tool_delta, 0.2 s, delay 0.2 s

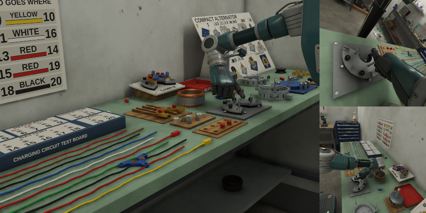R 221 359 1297, 0 100 -1, 14 -1 -99, 0, tips 55 99 78, 23 47 56, 5 45 53, -12 42 47, -30 43 44. Base. Camera 368, -1 27 96, 100 4 0

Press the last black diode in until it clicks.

R503547477501500500500t500500500i501503499m500503499r499503500l501501499 B500500500
